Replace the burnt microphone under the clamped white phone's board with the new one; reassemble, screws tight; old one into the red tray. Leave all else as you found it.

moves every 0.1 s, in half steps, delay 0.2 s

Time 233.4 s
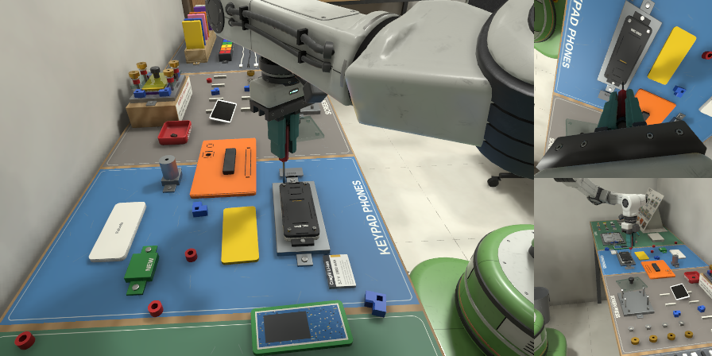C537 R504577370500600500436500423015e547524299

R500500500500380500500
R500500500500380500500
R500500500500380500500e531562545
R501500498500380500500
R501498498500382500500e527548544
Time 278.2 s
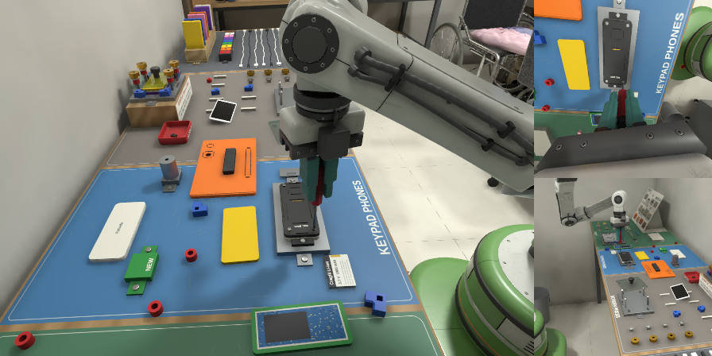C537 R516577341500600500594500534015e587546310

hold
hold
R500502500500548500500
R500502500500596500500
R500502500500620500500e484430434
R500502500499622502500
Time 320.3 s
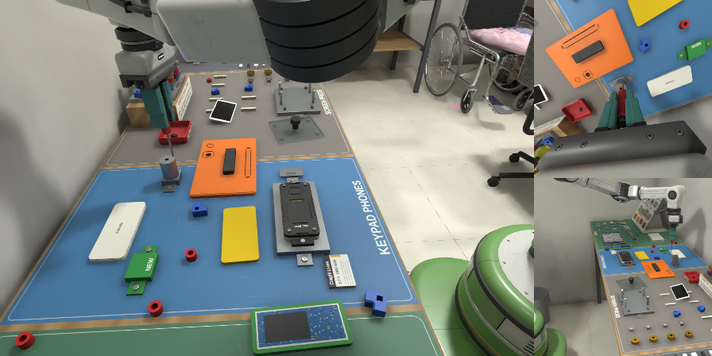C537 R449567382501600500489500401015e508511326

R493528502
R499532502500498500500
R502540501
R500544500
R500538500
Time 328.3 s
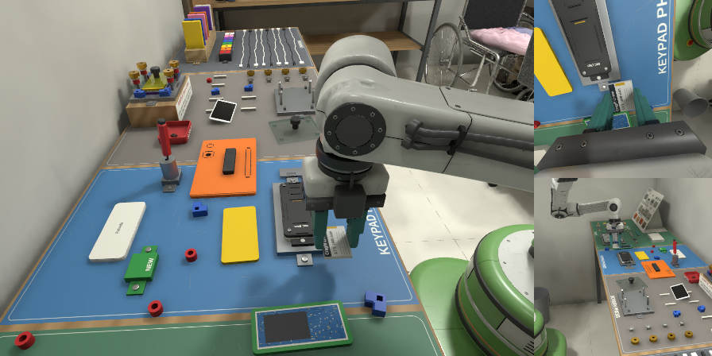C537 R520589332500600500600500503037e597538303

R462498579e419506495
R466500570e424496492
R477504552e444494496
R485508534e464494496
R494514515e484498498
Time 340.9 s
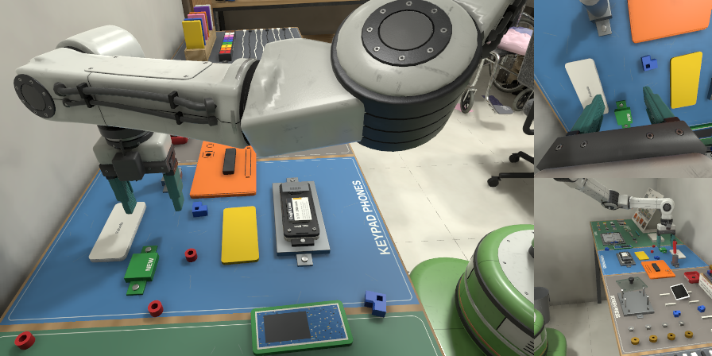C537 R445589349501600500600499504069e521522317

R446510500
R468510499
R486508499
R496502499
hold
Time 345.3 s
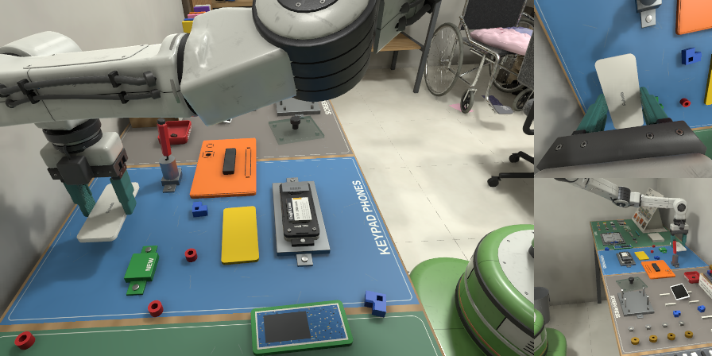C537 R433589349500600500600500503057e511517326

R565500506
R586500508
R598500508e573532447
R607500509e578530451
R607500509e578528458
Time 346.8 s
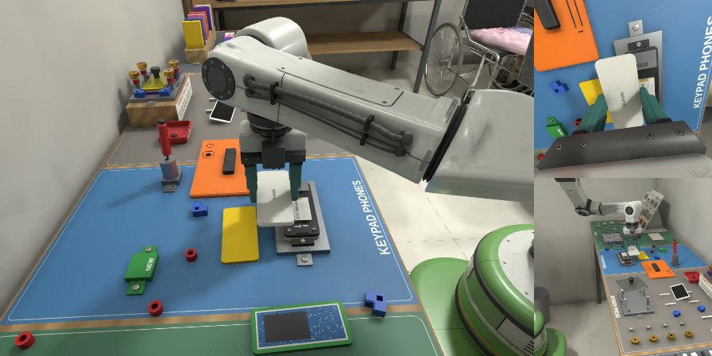C537 R504589355499600500600501503057e567535301

R522514501
R507516500
R500512500
hold
hold
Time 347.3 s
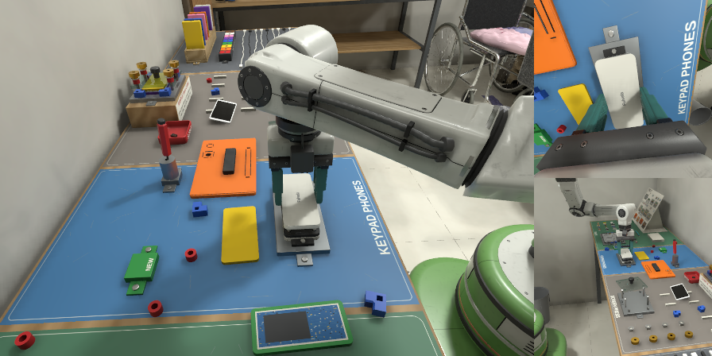C537 R510592355500600500600500503057e572536301

hold
R500502500
R500508500
R500514500
R500514500
R501508498
hold
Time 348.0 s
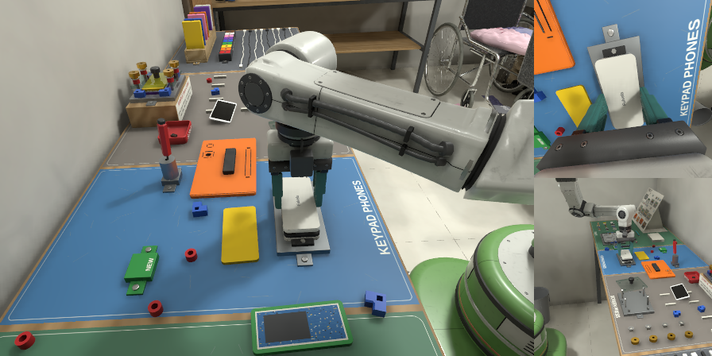C537 R510595355500600500600500503057e573536301

hold
R500508500
R500512500
R500516500
R500518500
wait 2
R500508500
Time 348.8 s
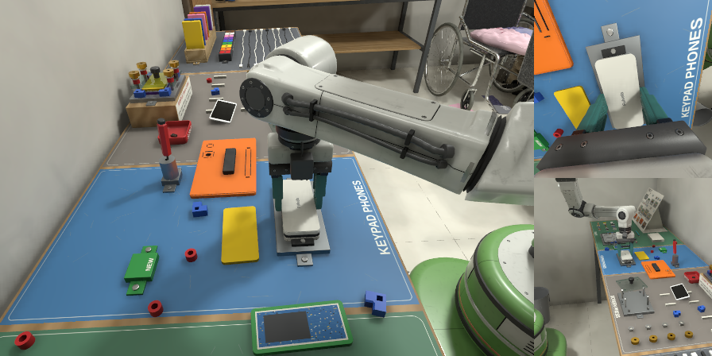C537 R510595355500600500600500503057e573536301

R500502500500498500512
R500500500
hold
hold
hold
R500498500500500500500
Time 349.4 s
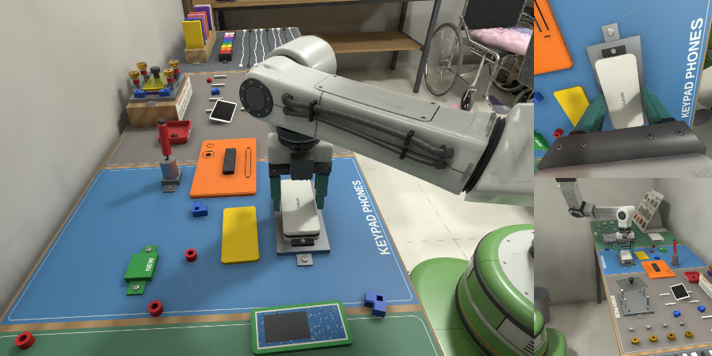C537 R510595355500600500600500504069e573537301

R500496500
R500488500
R503476500
R517456500
R533440502e511480481
R548436503e514468473
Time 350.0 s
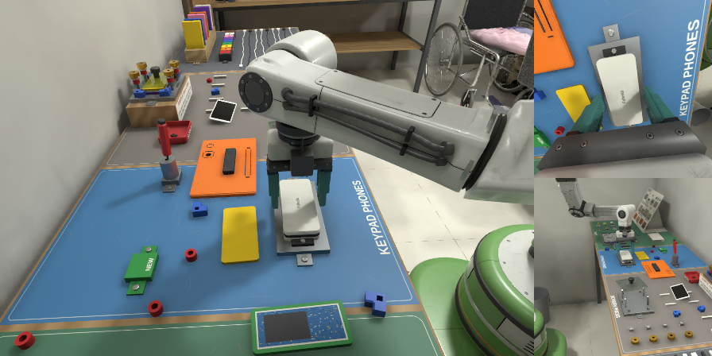C537 R511591355500600500600500504069e573536300

R553442502e512454464
R543458502e508460472
R528474503
R513488502
hold
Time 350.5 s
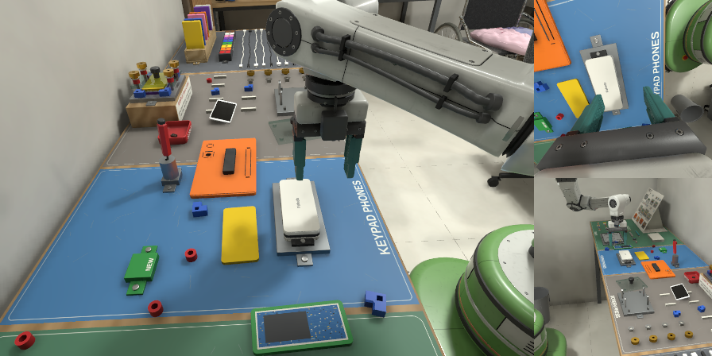C537 R522578356500600500600500504069e576527294

hold
hold
hold
hold
hold
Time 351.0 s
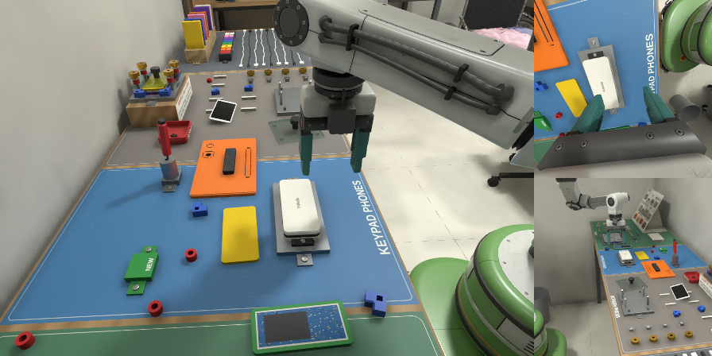C537 R523577356500600500600500504069e576527294

hold
hold
hold
hold
hold
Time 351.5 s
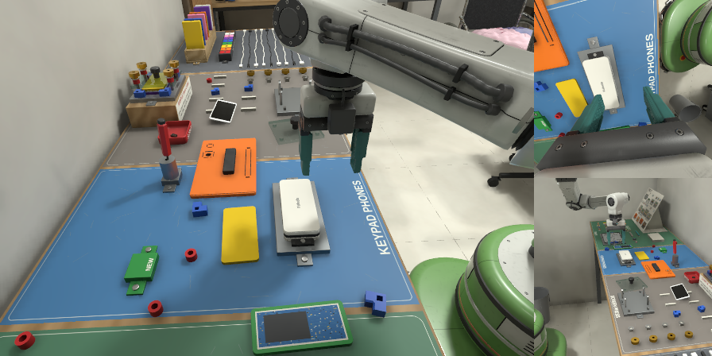C537 R523577356500600500600500504069e576527294

done
